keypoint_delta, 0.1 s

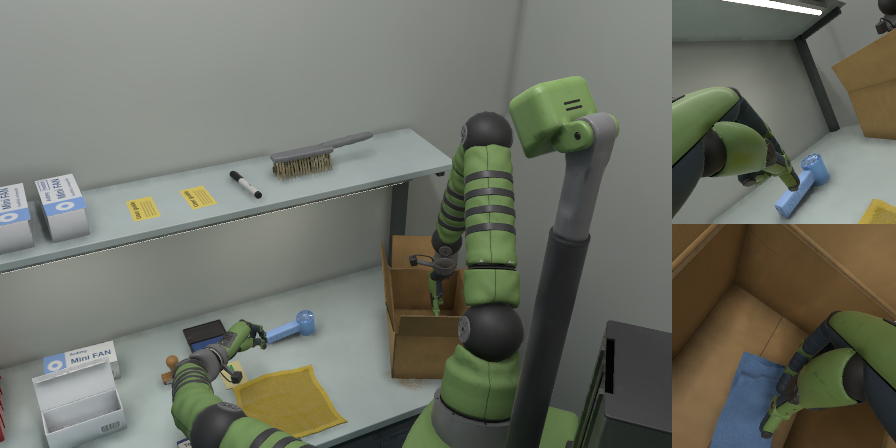R 287 1190 1438, 5 92 -40, 2 40 92, 13, tips 17 20 147, 15 62 144, 6 33 79. L -172 1162 1281, 43 71 56, -22 69 -69, 0, tips 16 -41 145, 14 -54 147, 7 -33 80. Camera 1283, 1 53 85, 100 -1 0

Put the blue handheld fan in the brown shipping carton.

R500500499500500503500497494t499501500i500500500m501500503 L500500500t497505499i500502499m500499501
